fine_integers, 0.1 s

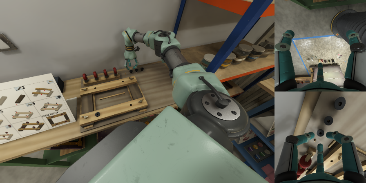R 602 -459 79, 0 0 -100, -91 41 0, 38, tips 0 -27 146, 23 14 146, -23 13 147. L 347 396 281, 0 0 -100, 0 -100 0, 142, tips 0 82 147, 71 -41 147, -71 -41 147. Base. Head -42 52. Camera 81 -51 600, 45 -42 -79, -68 -74 0
60236,-45866,7856,-17099,26330,-10,3767,0,-2685,14624,2343,1369,14641,-2301,1317,14677,34657,39559,28135,31402,1,-29,14210,0,8201,14657,7106,-4110,14653,-7109,-4104,14653,0,0,0,-7410,9081

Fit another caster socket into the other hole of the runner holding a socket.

60236,-45867,7448,-17095,26334,-12,3785,0,-2693,14623,2338,1336,14608,-2291,1315,14682,34681,39550,28138,31388,1,-30,14210,0,8202,14656,7107,-4110,14652,-7110,-4104,14652,-14,2,-3,-7408,9080
